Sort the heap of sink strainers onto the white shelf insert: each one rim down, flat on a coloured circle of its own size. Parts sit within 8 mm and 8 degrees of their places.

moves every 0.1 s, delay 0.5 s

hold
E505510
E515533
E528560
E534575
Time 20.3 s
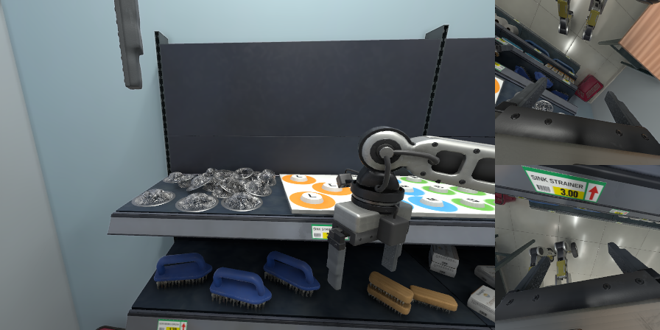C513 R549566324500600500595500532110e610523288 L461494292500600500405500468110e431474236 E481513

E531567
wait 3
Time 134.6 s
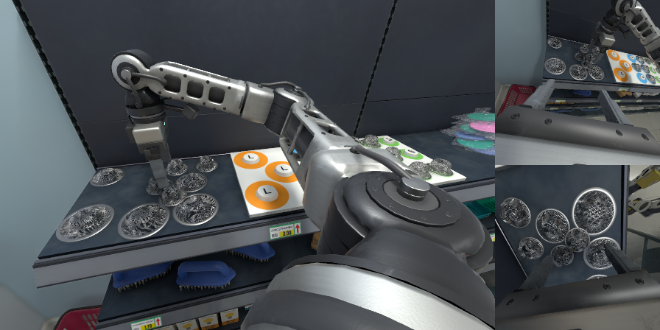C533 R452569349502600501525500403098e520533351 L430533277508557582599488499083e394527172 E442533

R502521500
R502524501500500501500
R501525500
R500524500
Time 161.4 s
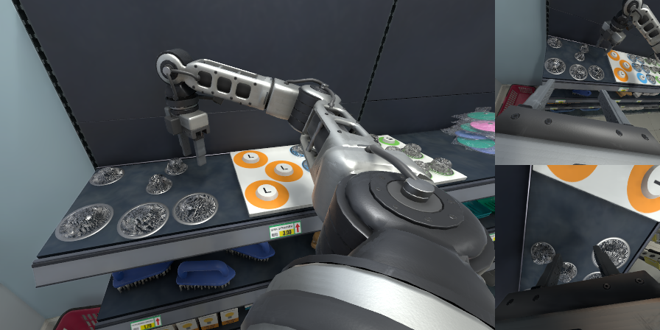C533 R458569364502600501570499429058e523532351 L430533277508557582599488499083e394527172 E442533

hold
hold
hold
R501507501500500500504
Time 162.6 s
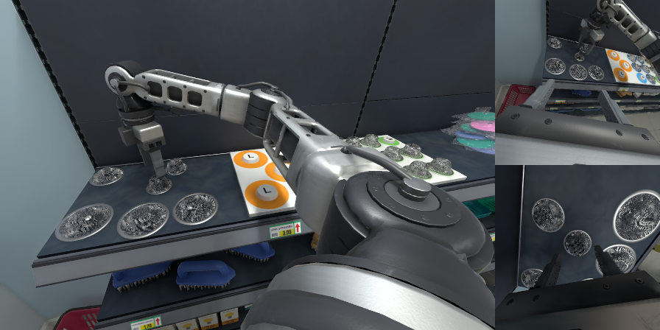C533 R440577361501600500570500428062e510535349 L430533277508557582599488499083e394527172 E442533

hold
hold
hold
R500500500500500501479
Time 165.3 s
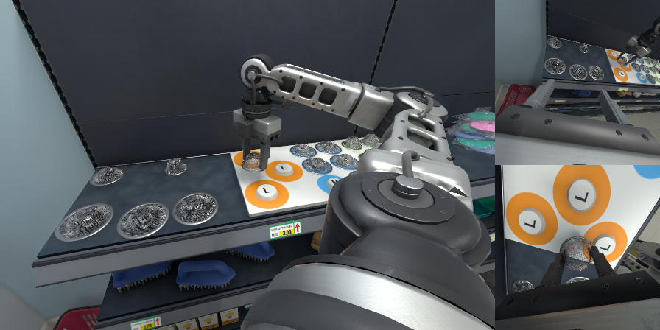C533 R512572364499600501569501428050e578533331 L430533277508557582599488499083e394527172 E442533

R568500504500501499500
R568500503
R567500503e509502476
R567501504e506502482
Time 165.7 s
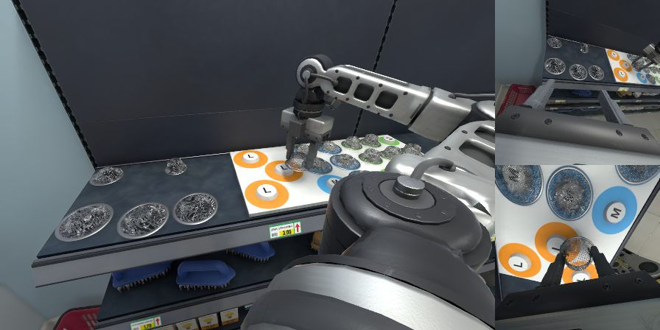C533 R541572365499600500568501427050e592529312 L430532277508557582599488499083e394526172 E442533

R567503504e504503487
R564506503
R551513503
R535518502
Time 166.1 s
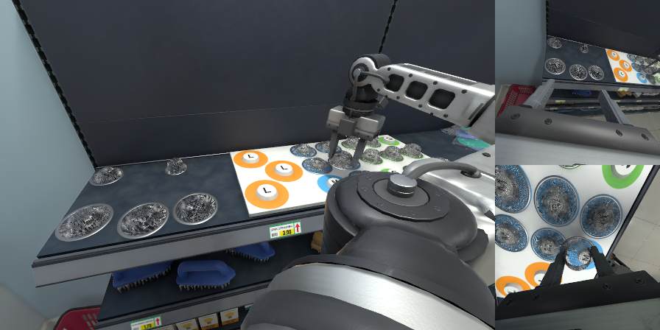C533 R570572366499600500568500426050e598528299 L430533277508557582599488499083e394527172 E442533

R517513502501500499500
hold
hold
hold
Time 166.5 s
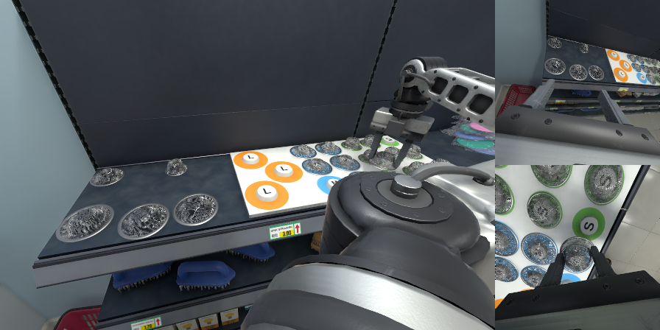C533 R598574367499600500568500426050e599530296 L430534277508557582599488499083e394527172 E442533

hold
hold
R499506500
R499512500
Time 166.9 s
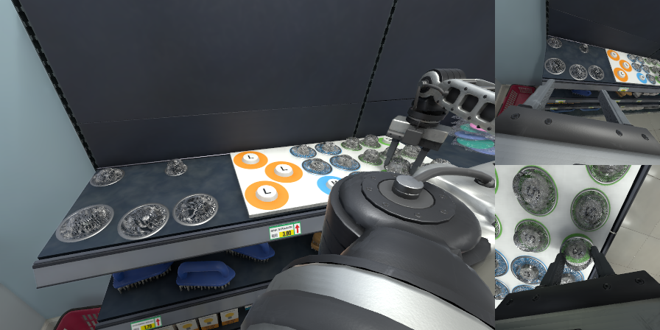C533 R605579367500600501568500426050e599531295 L429534277508557582599488499083e394527172 E442533

R500513500
R500511500
R500506500
hold
hold
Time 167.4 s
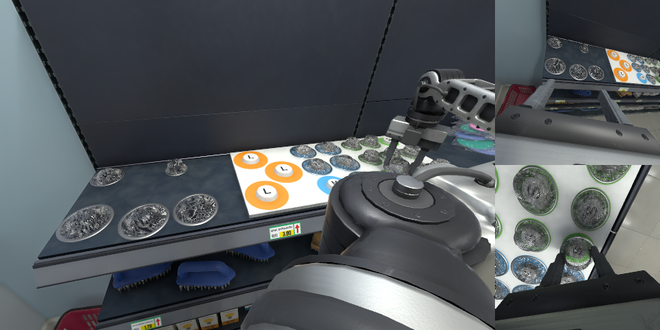C533 R604580367500600500568500426050e599532295 L430534277508557582599488499083e394527172 E442533

hold
R500500500500500500510
R500500500500500500508
hold
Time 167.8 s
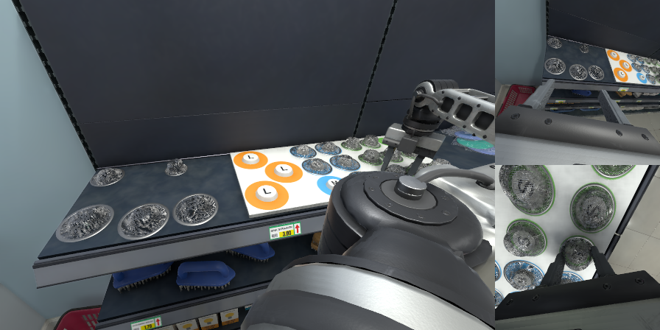C533 R604584367500600500568500426050e599533295 L430534277508557582599488499083e394527172 E442533

hold
R498493500
R494481500e499495502
R479475500e499494501 Le500500499
R458477499500498501500e499494503
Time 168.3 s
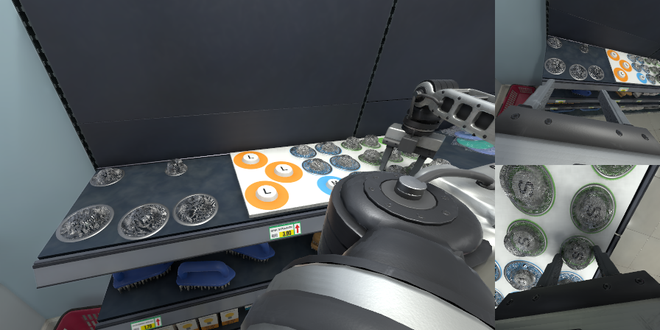C533 R604584367500600500568500426058e599533295 L430534277508557582599488499083e394527172 E442533

R444484499501496501500e499496504
R438494499501494501500e498500507
R435498500503491502500e497503511
R435500500503488502500e496505514
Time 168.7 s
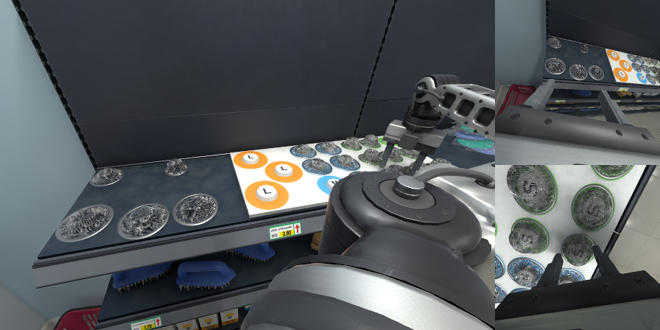C533 R602577367500600501567500426058e599529295 L430532277508557582599488499083e394526172 E442533

R435500500504485502500
R435500500505484503500
R435500499505484503500
R435500499505484502500e486505530
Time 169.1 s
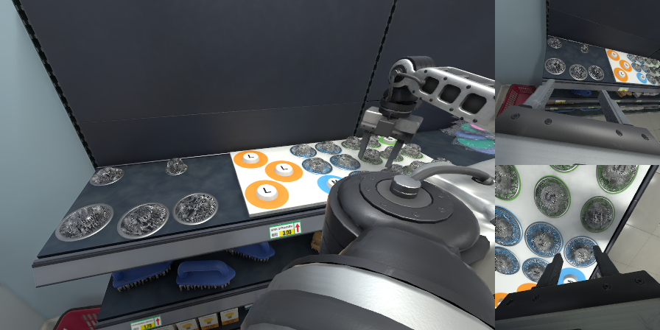C533 R579573367499600502573502431058e598530298 L430533277508557582599488499083e394526172 E442533

R435499500505483502500
R435499501505483502500
R435500500506484501500
R435500500506484501500
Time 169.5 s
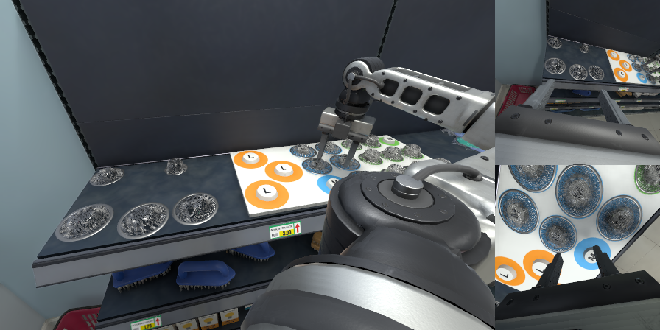C533 R551573367495600508586509449058e595530307 L430533277508557582599488499083e394526172 E442533

R435499500506484501500
R436499500506484500500
R436500500507484500500
R436500500507484500500
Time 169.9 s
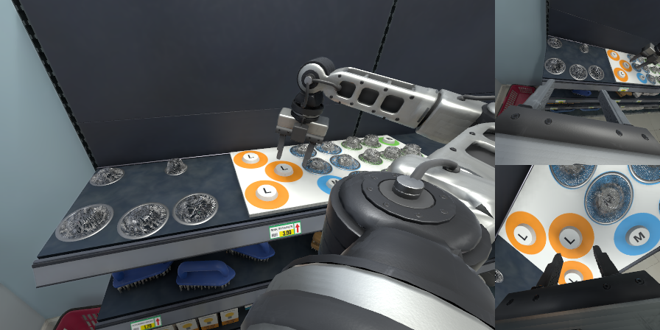C533 R523573368490599514595513472058e585531323 L430533277508557582599488499083e394526172 E442533

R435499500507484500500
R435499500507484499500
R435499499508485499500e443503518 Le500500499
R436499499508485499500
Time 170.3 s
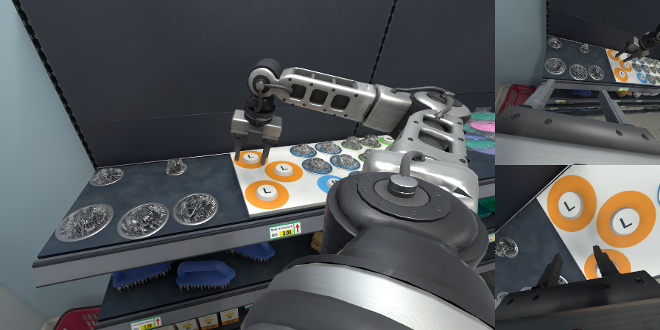C533 R495572368486597520599514497058e568533339 L430533277508557582599488499083e394526172 E442533

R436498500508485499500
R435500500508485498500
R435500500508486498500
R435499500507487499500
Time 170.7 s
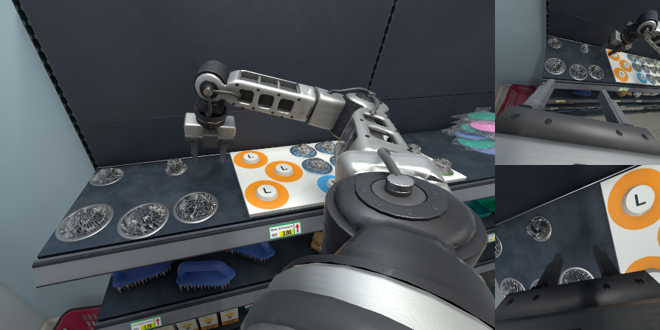C533 R467572368482595526597512522058e544536349 L430533277508557582599488499083e394526172 E442533

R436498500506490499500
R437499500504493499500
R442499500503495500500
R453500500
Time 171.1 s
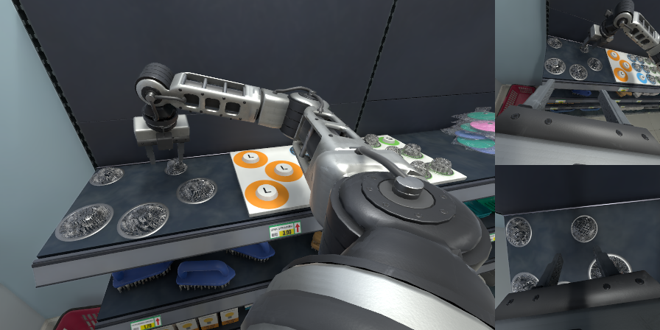C533 R439572368479592532590506543058e518536351 L430533277508557582599488499083e394526172 E442533

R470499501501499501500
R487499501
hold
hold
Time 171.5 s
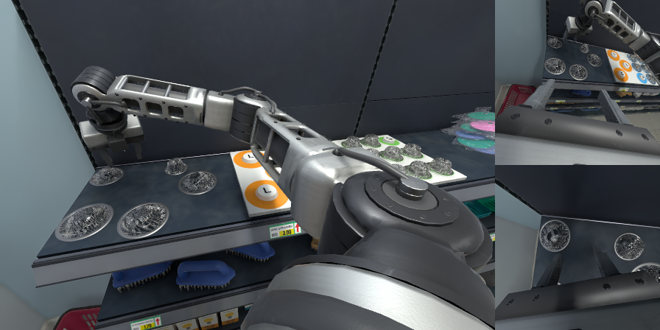C533 R412572368476590535583500555058e493535343 L430533277508557582599488499083e394526172 E442533

hold
R500500501
R500501501500500500540
R498507504500500500540
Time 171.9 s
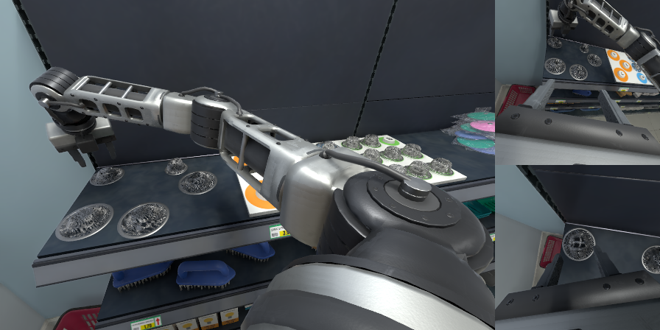C533 R401571368475590536582500557058e486534339 L430533277508557582599488499083e394526172 E442533

R496514506500500500534
R495520508
R494522509
R494523510
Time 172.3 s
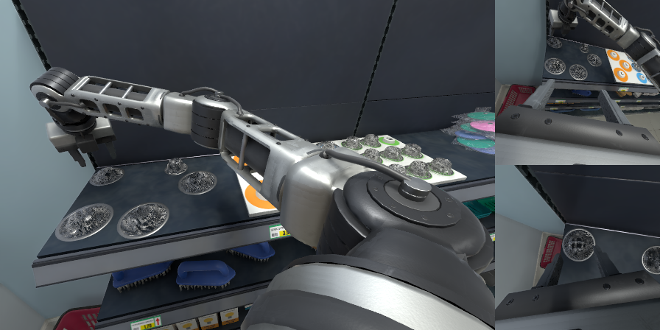C533 R401571368475590536582500557058e486534339 L430533277508557582599488499083e394526172 E442533

R495522509
R495518507
R496514506
R498507503
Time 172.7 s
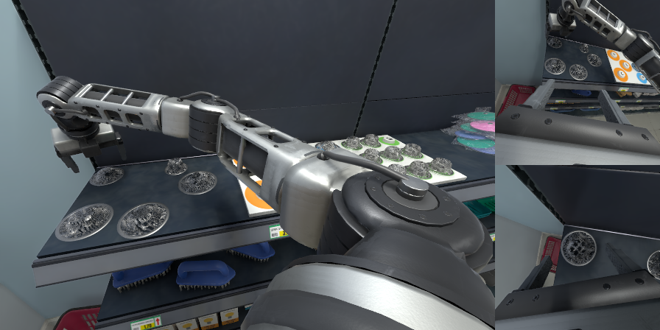C533 R400578371475590536582500557100e483537337 L430533277508557582599488499083e394526172 E442533

hold
hold
R500503501500500500480
hold
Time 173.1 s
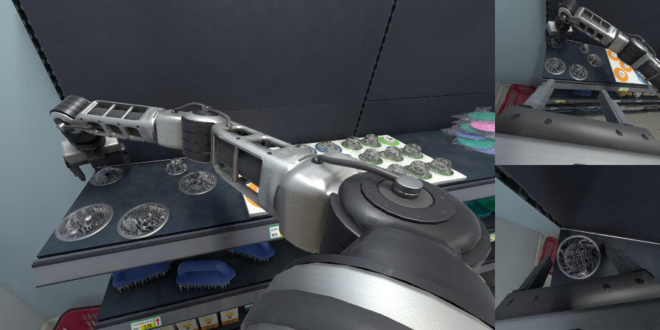C533 R397586374475590536582500557100e480540335 L430533277508557582599488499083e394526172 E442533

hold
hold
R500503501500500500492
hold
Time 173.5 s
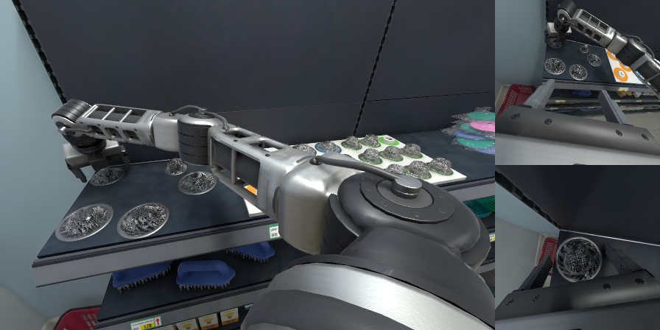C533 R397587375475590537582500557100e480540335 L430533277508557582599488499083e394526172 E442533

hold
R501488500
R505473500
R522464499499501500500
R542467496499503500500
R557478496498507500500
R565490495497510499500
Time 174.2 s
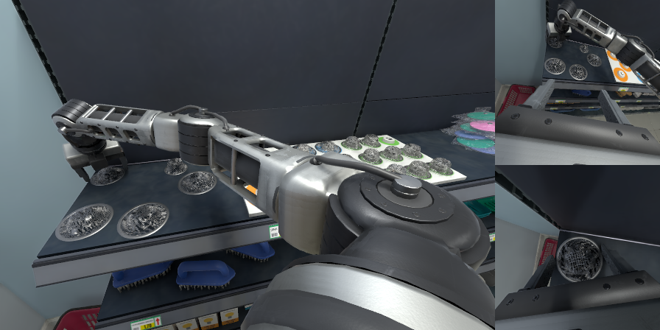C533 R397586375475590537582500557087e480539335 L430533277508557582599488499083e394526172 E442533

R568497494496514498500
R569500493496518498500
R570501494496520498500
R570502494496521498500
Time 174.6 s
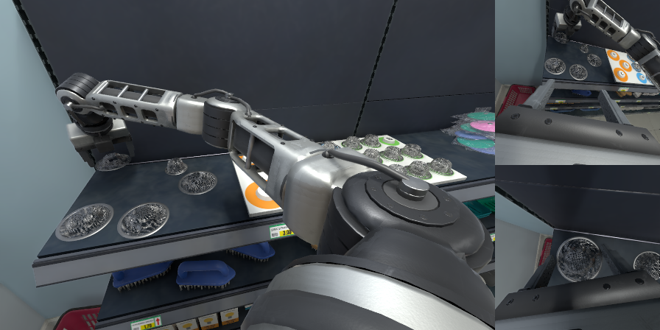C533 R412572373476590537585501553087e496535345 L430533277508557582599488499083e394526172 E442533

R570501494497521499500
R570501494498521499500
R570501494498521498500
R570501494499521498500
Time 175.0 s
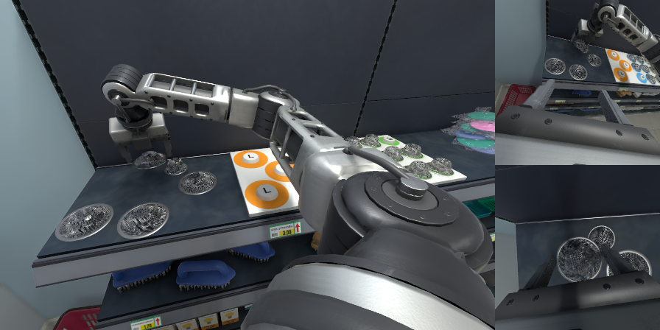C533 R441572371486592537595501531087e519535351 L430533277508557582599488499083e394526172 E442533

R570500494500521498500
R570500493500521498500
R569500494500521499500
R569500494501521499500
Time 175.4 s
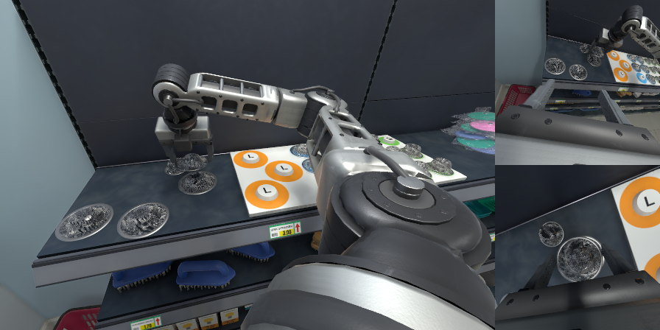C533 R471572368499593536600501501087e542535350 L430533277508557582599488499083e394526172 E442533

R570500494502521498500
R569500493502521498500
R568500493503519498500e544486452
R568500494503517498500e540481446
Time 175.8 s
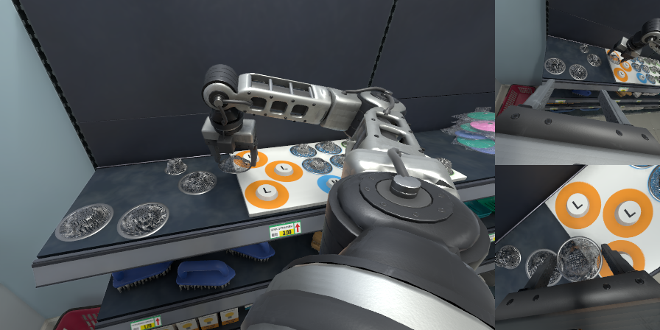C533 R500572365511593535596500471087e565534341 L430533277508557582599488499083e394526172 E442533

R567502494503513498500e536485441
R565506494502509499500e528494441
R551513496501505500500
R535518497500503500500
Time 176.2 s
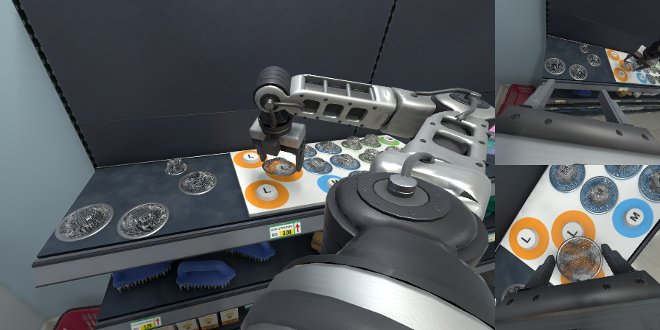C533 R529572362523591534583499444087e585529323 L430533277508557582599488499083e394526172 E442533

R518514498
hold
hold
hold
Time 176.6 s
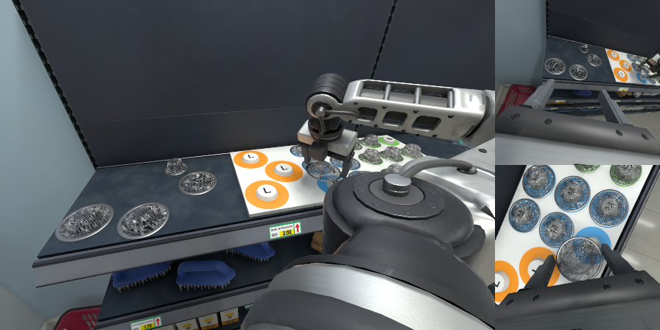C533 R555575360529590532574500433087e597526299 L430533277508557582599488499083e394526172 E442533

R500506500
R500511500
R500513500
R500511500
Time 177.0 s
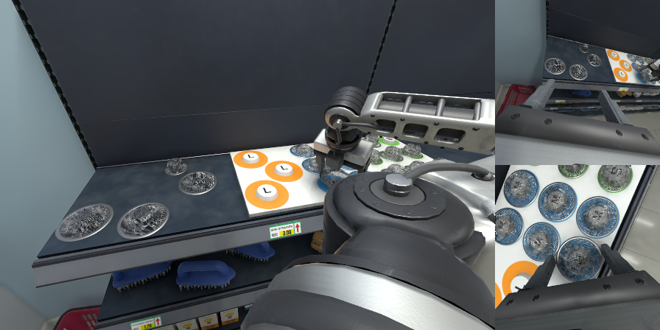C533 R560578359530590532573500432087e599525294 L430533277508557582599488499083e394526172 E442533

R500506500
hold
hold
R500500500500500500510
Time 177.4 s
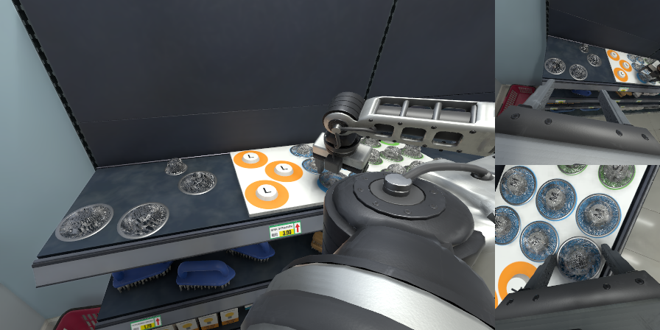C533 R560582359530590532573500432087e598525295 L430533277508557582599488499083e394526172 E442533

hold
hold
hold
R499497500
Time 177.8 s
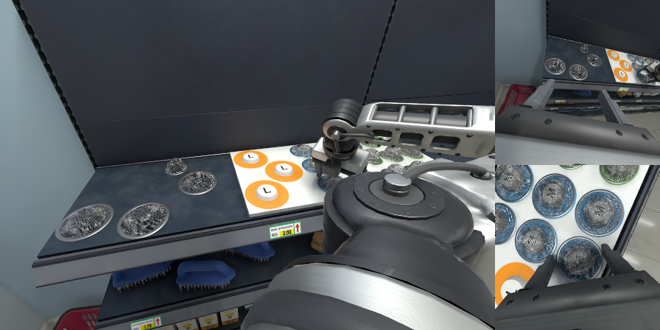C533 R560584359530590532573500432087e598525295 L430533277508557582599488499083e394526172 E442533

R497486500e500502501
R492476502e499502506
R473474506500502504500e493503524
R454479511500505508500e486505542
R444489513500508515500
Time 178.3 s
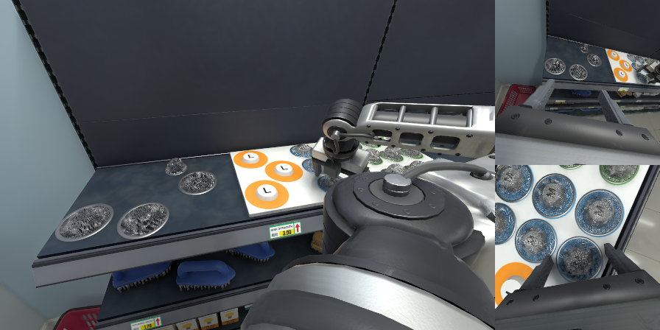C533 R560583359530590532573500432097e598525295 L430533277508557582599488499083e394526172 E442533

R442497512499511521500
R443500511498513524500
R445500511497514524500e484512527
R446501511496514524500
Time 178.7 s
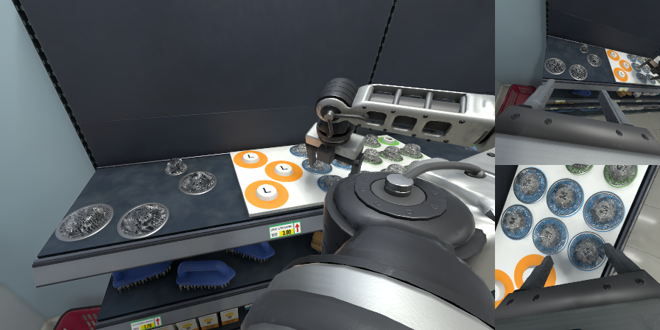C533 R549574362525592531571505430097e595527305 L430533277508557582599488499083e394526172 E442533

R445501511495514524500
R446500511493513523500
R446500511491513523500
R446500511490513522500
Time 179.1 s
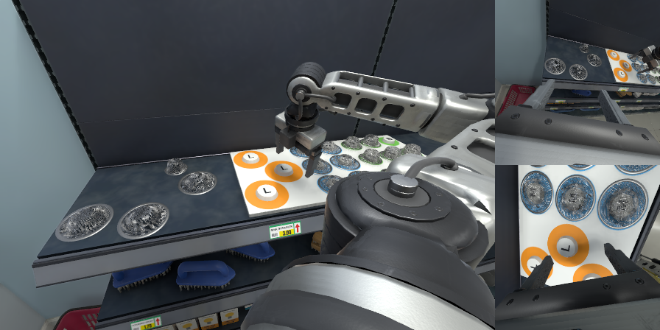C533 R525573367500596527552523418097e588531319 L430533277508557582599488499083e394526172 E442533

R446499510489513522500
R446499510488512522500
R446499511487512521500
R444499511487510519500
